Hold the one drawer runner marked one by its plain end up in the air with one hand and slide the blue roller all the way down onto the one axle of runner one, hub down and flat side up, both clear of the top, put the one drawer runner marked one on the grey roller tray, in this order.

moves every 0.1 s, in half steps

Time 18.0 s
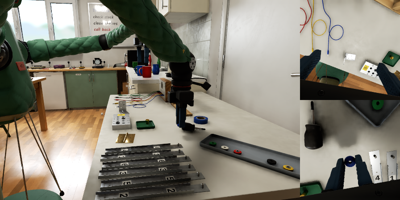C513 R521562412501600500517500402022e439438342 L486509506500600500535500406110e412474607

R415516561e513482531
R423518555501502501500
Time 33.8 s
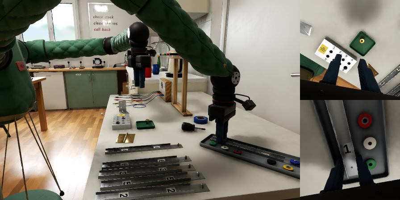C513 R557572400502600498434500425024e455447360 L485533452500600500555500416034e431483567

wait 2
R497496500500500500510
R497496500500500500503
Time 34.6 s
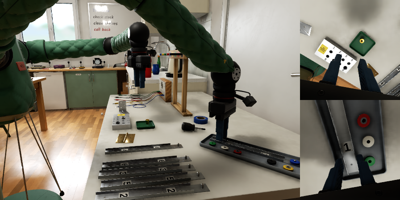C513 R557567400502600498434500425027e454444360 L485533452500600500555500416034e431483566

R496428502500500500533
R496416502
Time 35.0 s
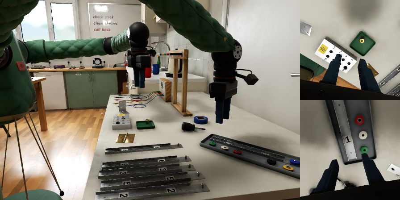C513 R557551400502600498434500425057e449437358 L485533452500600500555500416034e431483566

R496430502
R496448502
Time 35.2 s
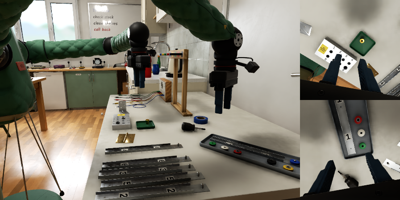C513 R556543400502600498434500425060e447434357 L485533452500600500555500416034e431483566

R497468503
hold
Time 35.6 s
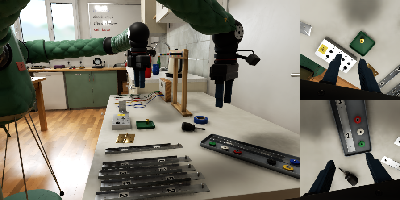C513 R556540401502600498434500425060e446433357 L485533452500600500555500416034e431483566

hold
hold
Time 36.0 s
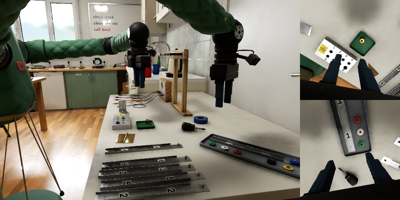C513 R556539401502600498434500425060e446433357 L485533452500600500555500416034e431483566

hold
hold
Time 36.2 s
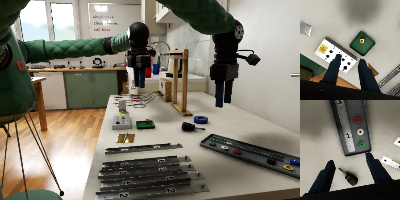C513 R556539401502600498434500425060e446433357 L485533452500600500555500416034e431483566

hold
hold
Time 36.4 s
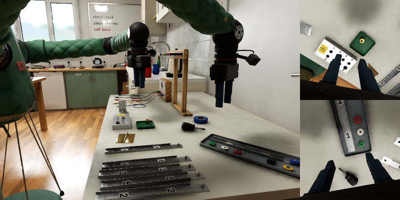C513 R556540401502600498434500425060e446433357 L485533452500600500555500416034e431483566

done
